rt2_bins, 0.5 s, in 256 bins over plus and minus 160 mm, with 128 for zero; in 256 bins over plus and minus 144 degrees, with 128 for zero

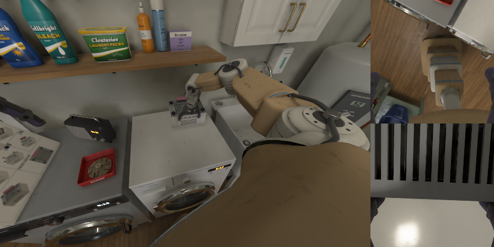R 500 -525 86, 25 -16 -95, -55 -83 0, 119, tips 0 -68 146, 0 67 147. L 398 96 486, 0 0 -100, 0 -100 0, 126, tips 0 75 146, 0 -74 147. Base. Head -45 44. Camera 72 -59 646, 51 -51 -70, -71 -71 0

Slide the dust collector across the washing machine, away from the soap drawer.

0 113 139 140 128 128 128 24 128 127 129 128 130 128 129 127 128 128 128 128 0 128 128 128 128 128 128 128 128 128 128 128
